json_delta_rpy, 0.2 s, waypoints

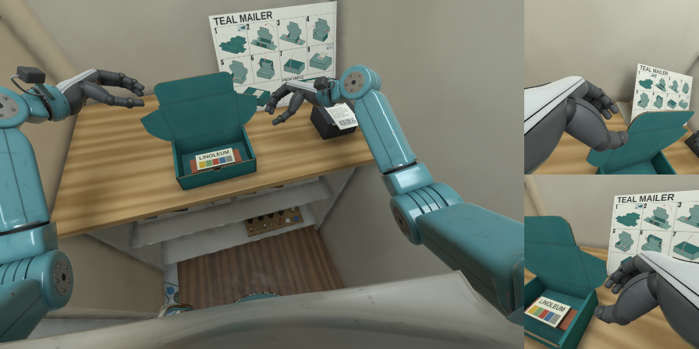R 578 -104 987, -12 70 -71, 98 17 0, 34, tips 15 22 125, 21 71 126, 4 71 125. L 586 213 1075, 15 -85 -50, -99 -17 -1, 33, tips 15 -23 124, 21 -71 125, 4 -71 125. Base. Head -8 57. Camera 123 -10 1396, 55 -8 -83, -14 -99 0

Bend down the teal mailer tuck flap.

{"right": {"position": {"x": 0.0, "y": -0.1, "z": -0.1}, "thumb": {"thumb_x": -0.1, "thumb_y": 0.9, "thumb_z": -0.5}, "index": {"index_x": 0.0, "index_y": 0.2, "index_z": 0.0}, "middle": {"middle_x": 0.0, "middle_y": 0.1, "middle_z": -0.2}}, "left": {"position": {"x": 3.9, "y": -22.7, "z": 0.0}, "grip": 0.25, "thumb": {"thumb_x": 0.0, "thumb_y": -5.0, "thumb_z": 0.0}, "index": {"index_x": 0.0, "index_y": 5.0, "index_z": 0.0}, "middle": {"middle_x": 0.0, "middle_y": 5.0, "middle_z": 0.0}}, "head": {"pan": 0.2, "tilt": 0.0}}
